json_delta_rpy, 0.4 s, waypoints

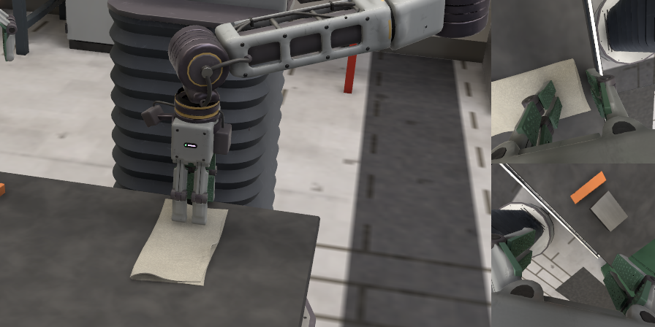R 487 -269 187, 0 0 -100, 47 -88 0, 112. L 534 100 21, -4 -1 -100, -100 -3 4, 52. Camera 1568 322 650, -87 -12 -47, -17 98 6

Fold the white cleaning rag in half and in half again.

{"right": {"position": {"x": -0.3, "y": 0.1, "z": 0.2}}, "left": {"position": {"x": -51.9, "y": 0.8, "z": -1.1}, "rotation": {"roll": -0.3, "pitch": 0.6, "yaw": -0.8}}}
